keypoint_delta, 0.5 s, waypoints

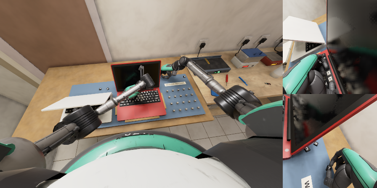R 177 581 525, 1 100 1, -80 0 60, 5, tips 18 32 107, 18 59 109, 7 45 65, -10 43 57, -22 42 52. L -60 583 371, 6 97 25, 98 -10 15, 27, tips 16 -17 106, 17 -75 104, 6 -43 74, -10 -40 66, -21 -39 59. Base. Head -7 58. Camera 1465, 0 85 53, 100 0 0

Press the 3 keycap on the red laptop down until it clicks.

R511492483490499497506499499t500503498i501494497m500500500r500500500l500500500 L498493500508499499498501499t500500500i499498505m500500500r500500500l500500500 B500500500 E500500
